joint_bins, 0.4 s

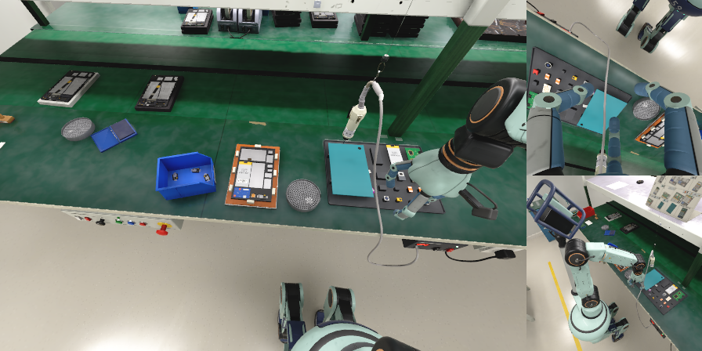R joints 18 -10 126 6 53 -111, 293 -87 192, 1 2 -100, 0 100 2, 67, tips 0 -41 146, 36 21 147, -36 21 146. Torso joints 160. Base. Head 5 58. Camera 49 216 636, 53 5 -85, 9 -100 0

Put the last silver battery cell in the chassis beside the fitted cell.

145 176 86 132 124 108 119 128 128 128 128 128 128 128 128 128 128 128 128 128 128 128
